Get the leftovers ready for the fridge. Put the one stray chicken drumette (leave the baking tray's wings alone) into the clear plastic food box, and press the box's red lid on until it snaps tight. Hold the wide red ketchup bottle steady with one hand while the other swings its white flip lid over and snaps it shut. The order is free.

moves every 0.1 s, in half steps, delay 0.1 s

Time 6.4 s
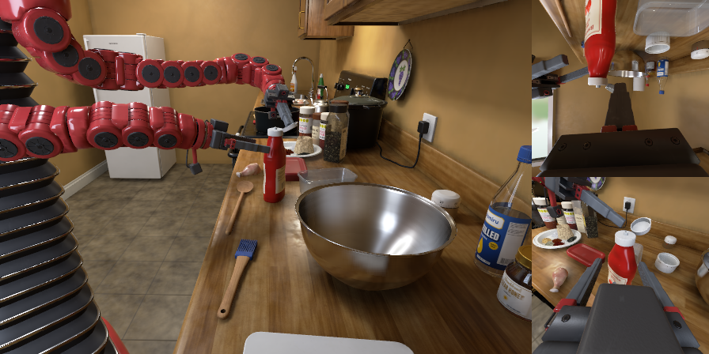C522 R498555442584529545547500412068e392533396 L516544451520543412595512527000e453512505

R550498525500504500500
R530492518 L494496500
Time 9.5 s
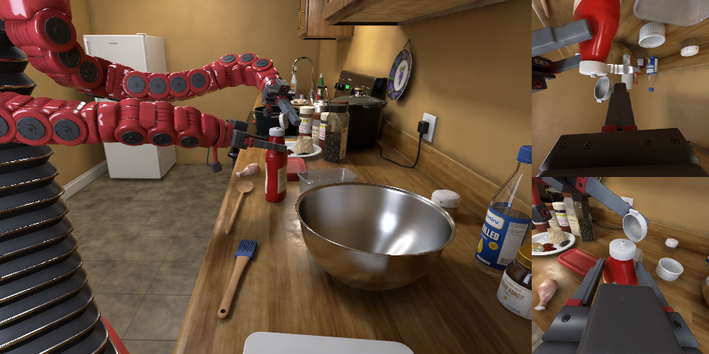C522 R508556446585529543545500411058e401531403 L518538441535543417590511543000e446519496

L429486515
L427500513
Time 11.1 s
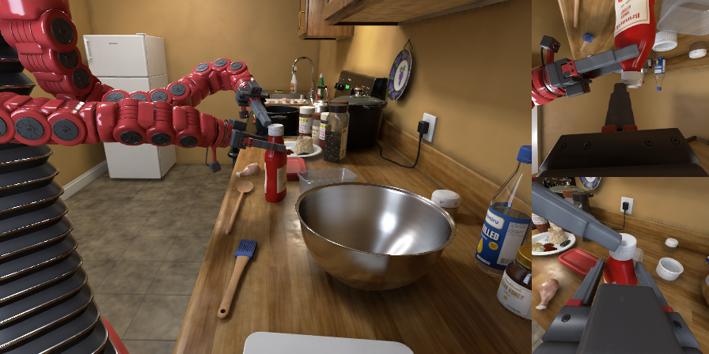C522 R507555446585529543545500411057e401531403 L500541444535541416590511542000e435531485

hold
hold
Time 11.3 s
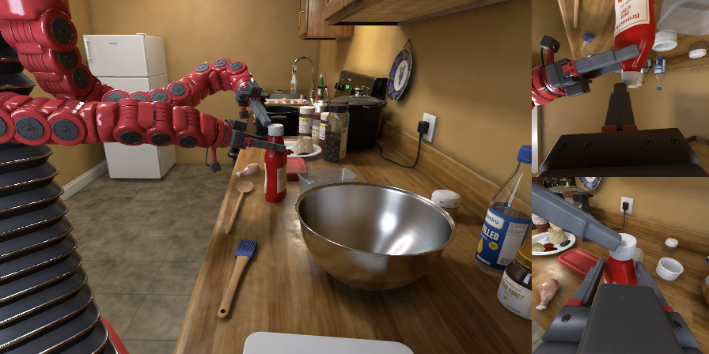C522 R507555446585529543545500411057e401531403 L500541444535541416590510542000e435531486

R499502502500498500490 L500494500
L499478504
L490470526
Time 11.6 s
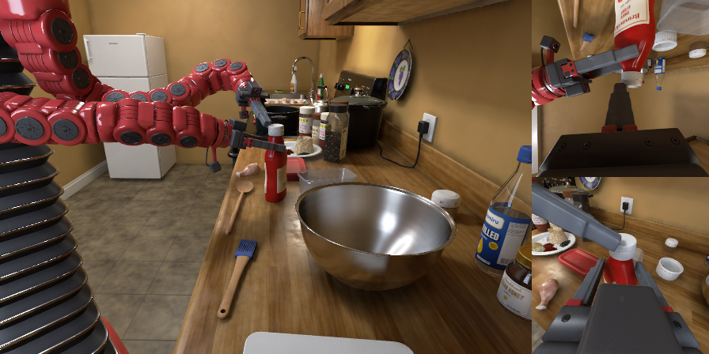C522 R507555446585529543545500411057e401532403 L500541444535541416590511542000e435531486

R496502502499500502523 L478472552504502501500
Re501488498 L472490577511506496500
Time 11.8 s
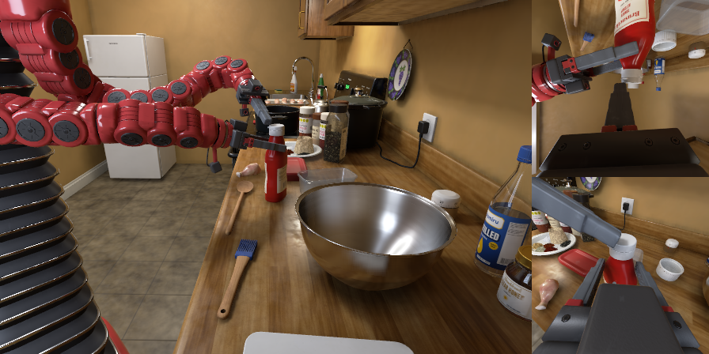C522 R508555446585529544546500411057e401532403 L501539445534543416590511542000e435529487

L477514589522512490540
L497542585536524484540
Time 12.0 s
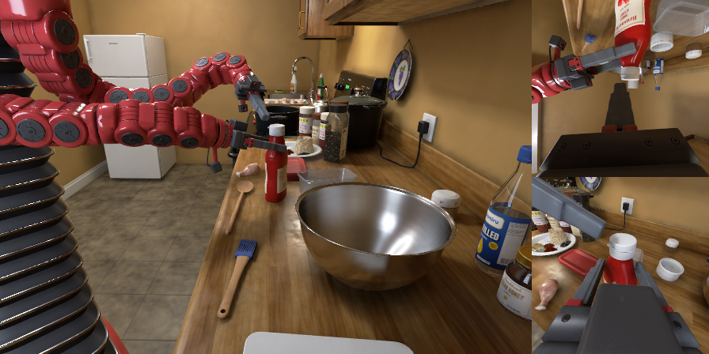C522 R508555446585529544545500411057e401532403 L499538450534544417590510542000e434527492

R494494498 L512562574548532478540
R478494489e480526493 L520570562555540474540e532428557
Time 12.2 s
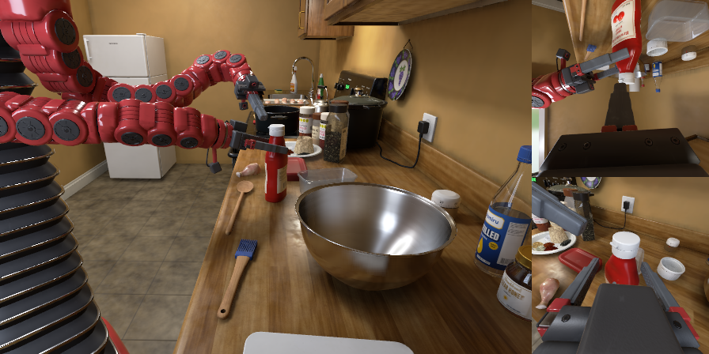C522 R508556446585530544546500411080e401531403 L498540457531549419592504538002e433525499

R456492480e458548490 L519572557556542472540e532412542
R428492466e432574496 L514570557556546472535e535398533
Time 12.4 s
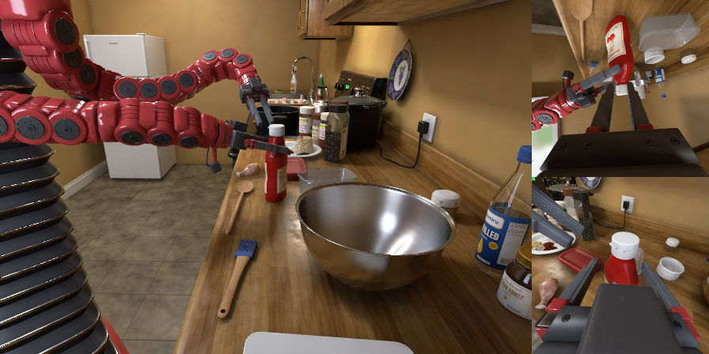C522 R507556446585530543546500411080e401531402 L500546462527558423596493528031e436520504

R408486454501500498500e409574503 L506572563556550475500e535396520
R406484447e409560510 L497572570556554475500e537418503
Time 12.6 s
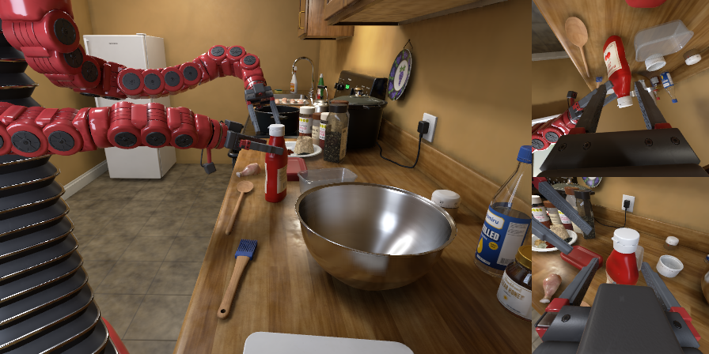C522 R503556444585530544546500411080e396537402 L502552466522567429598483514059e438513508

R419484447e422542514 L489574573558562476500e540444490
R442486460501502498500 L479572575557568478500
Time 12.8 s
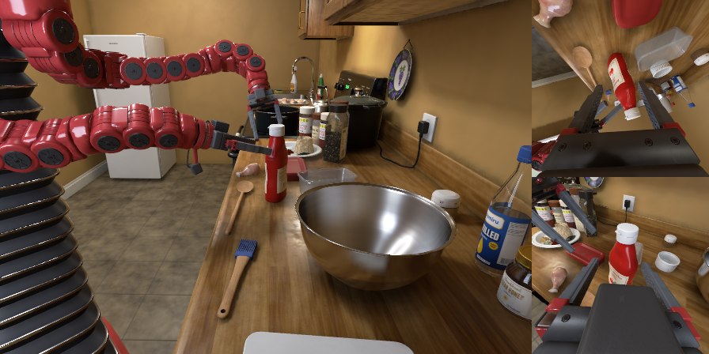C522 R495555441585530544546500411080e388543403 L502558471517575436597476498066e441506509

R464494477 L467572574556576482500
R482496490 L457564574550578485500
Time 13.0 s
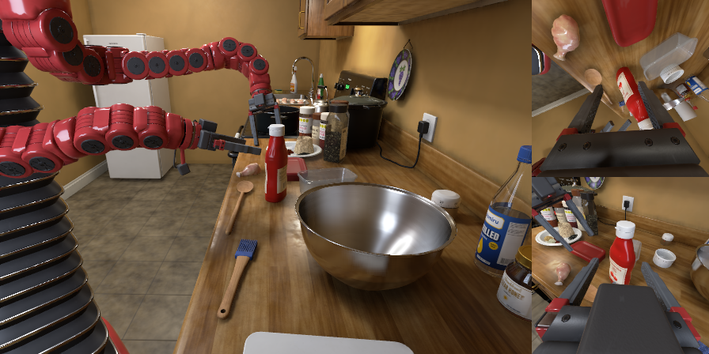C522 R490554437585530543546500411080e383546405 L501563477513583446593471477066e444503508

L448554571546576490500
L446542564539568495500
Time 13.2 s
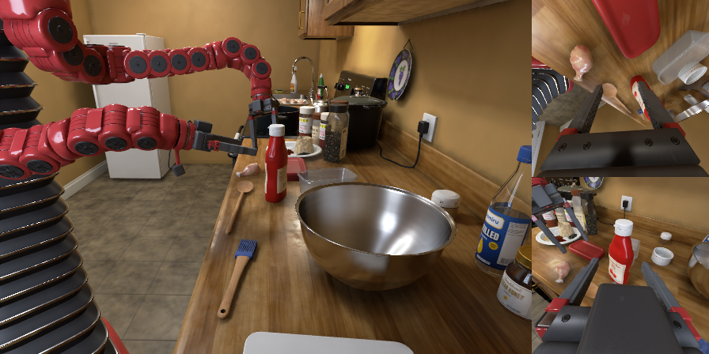C522 R488554436585530543545500411080e381546405 L499569483506589456584472455066e445502506

L450532554531558498500
L457522542523544501500
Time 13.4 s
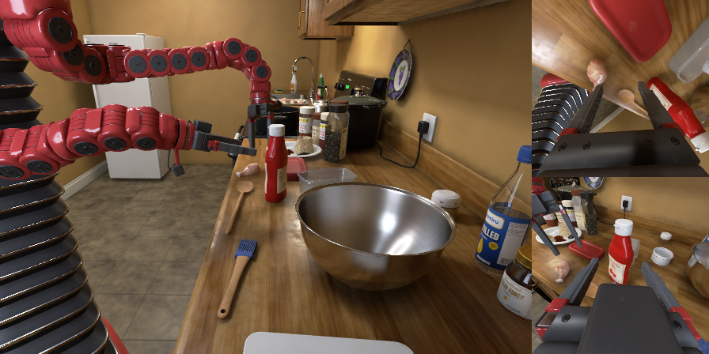C522 R488554436585530543545500411080e381546405 L495573488501594465573476436066e445502505

L468516528516530500500
L478508516510520501500
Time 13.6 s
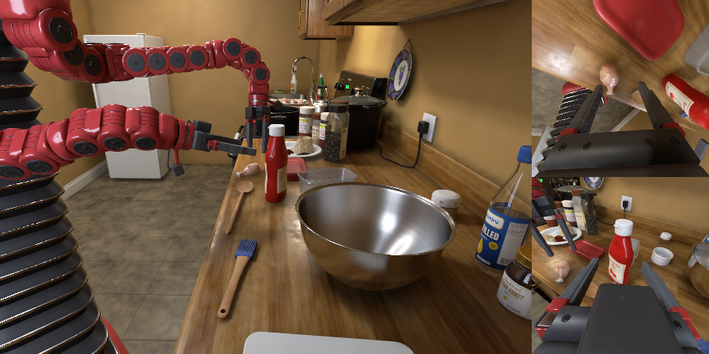C522 R488554436585530543545500411080e381547405 L492575492497596472563481425066e445501504

hold
hold
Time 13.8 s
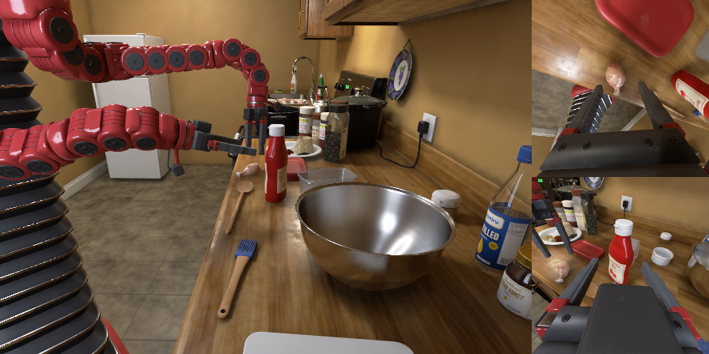C522 R488554436585530543545500411080e381547405 L490576494495597476558483420066e445500504

hold
hold
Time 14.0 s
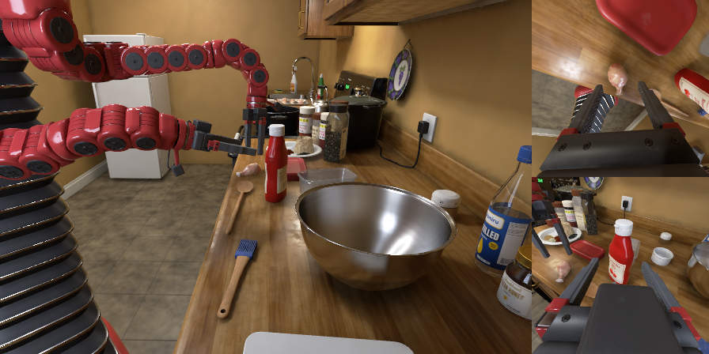C522 R488554436585529543545500411080e381547405 L489577494494597477557484419066e445500503

L497516500500500500496
L497534497
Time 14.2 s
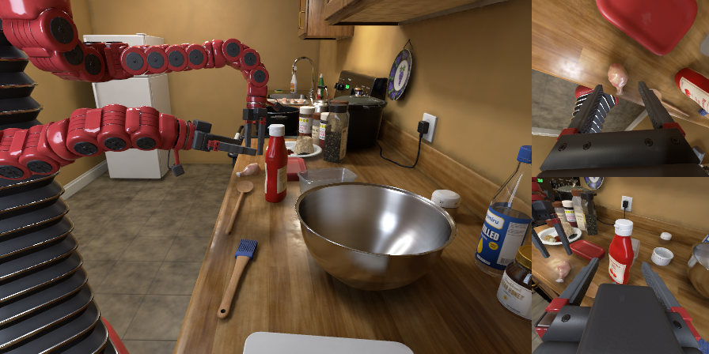C522 R488554436585529543545500411080e381547405 L489577494494597477557484419066e445500503

L497554497500498500500
L497562497500498500496
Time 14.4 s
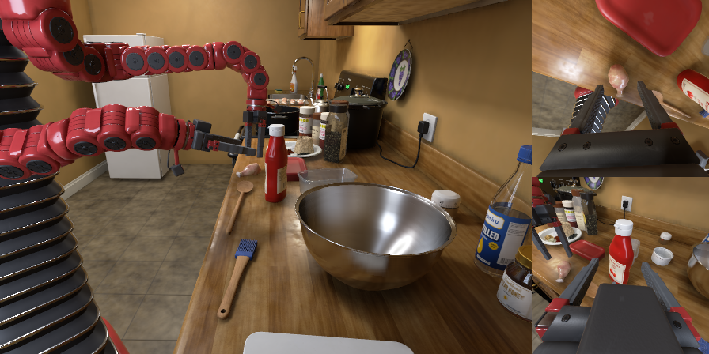C522 R488554436585529543545500411080e381547405 L489580494494597477557484419062e445501503

L497558497
L497550497
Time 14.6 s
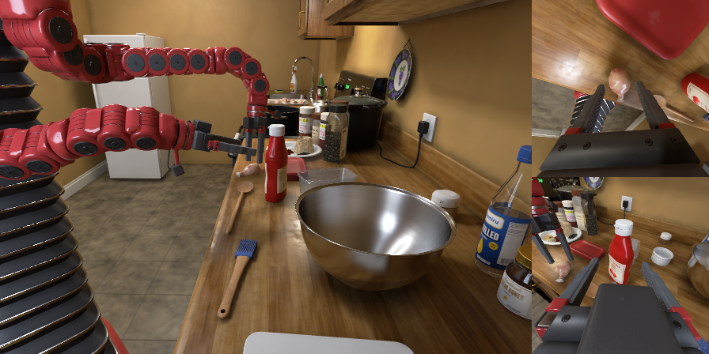C522 R488554436585530543545500411080e381547405 L490585494494597477557484419059e446504503

L494532498
hold
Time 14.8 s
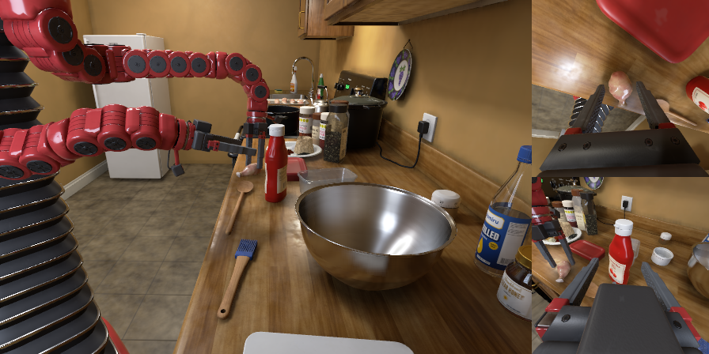C522 R488554436585530543545500411080e381547405 L489589494494597477557484420059e446506503

hold
hold
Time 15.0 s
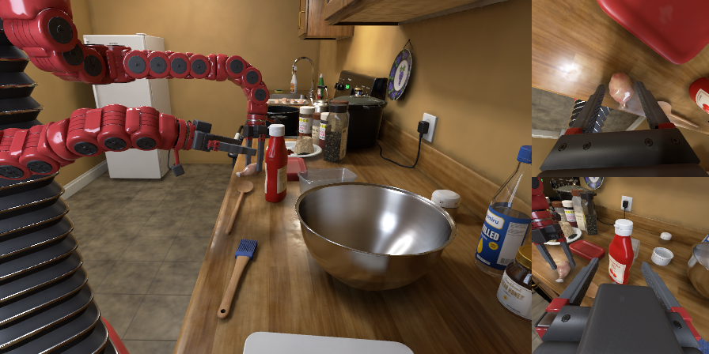C522 R488554436585530543545500411080e381547405 L489590494494597477557484420059e446507502

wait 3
L500496500
hold
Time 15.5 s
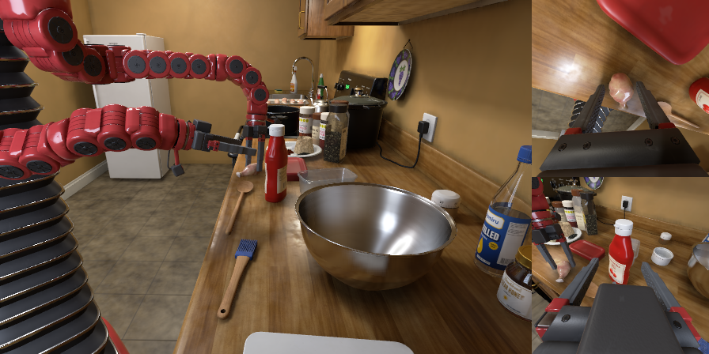C522 R488554436585529543545500411080e381547405 L489590494494597477557484420059e446507502

hold
hold
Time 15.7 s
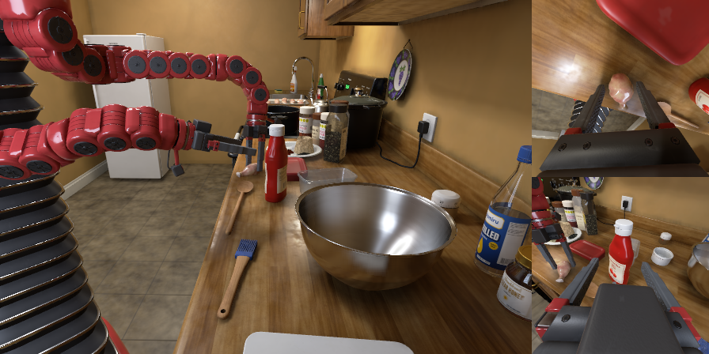C522 R488554436585529543545500411080e381547405 L490590494494597477557484420059e447507502

hold
L497496500498500499496
hold
